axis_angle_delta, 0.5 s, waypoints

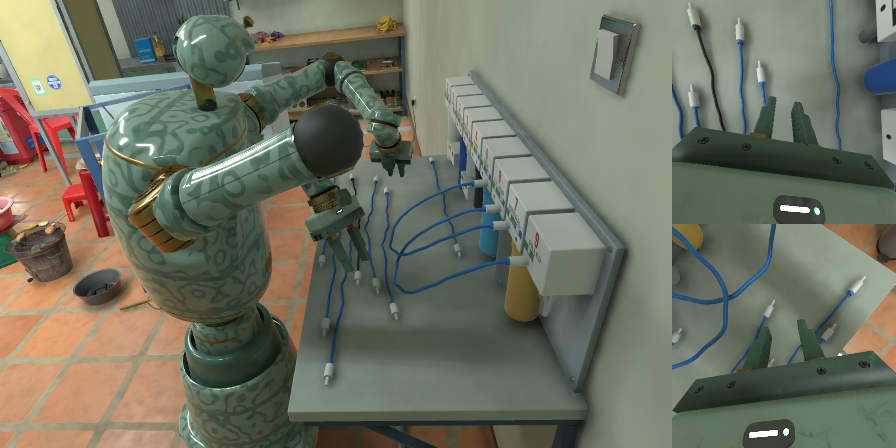R 383 -135 137, 37 -34 -86, -68 -74 1, 37. L 491 314 110, 15 47 -87, 95 -31 -1, 23. Base. Camera 439 -826 664, -11 84 -53, 99 6 -11

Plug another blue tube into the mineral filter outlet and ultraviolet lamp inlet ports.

right position: 2.5 -0.5 -7.9; rotation: -0.02 0.00 -1.00 9.7
left position: -3.2 6.5 -5.4; rotation: 0.03 0.01 1.00 17.3
base: 0.0 0.0 0.0
